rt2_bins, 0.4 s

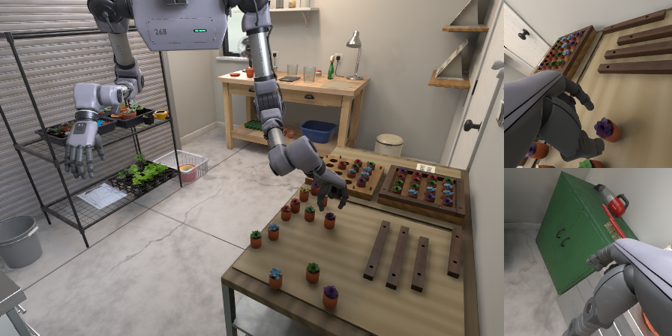R 259 -290 214, 0 -1 -100, 100 0 0, 96, tips 15 -12 123, 26 105 124, 5 106 125, -16 106 122, -40 102 103. L 360 440 87, -1 0 -100, 25 -97 0, 28, tips 15 -17 124, 23 -76 126, 5 -43 74, -11 -40 66, -27 -38 59. Base. Camera 1100 166 622, -88 4 -46, 5 100 -2

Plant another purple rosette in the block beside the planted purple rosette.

0 128 128 128 128 128 128 0 128 128 128 128 128 128 128 128 128 128 128 128 128 128 128 129 129 104 130 127 128 194 128 124 128 127 132 128 128 128 128 128 128 128 128 128 128 128 128 128
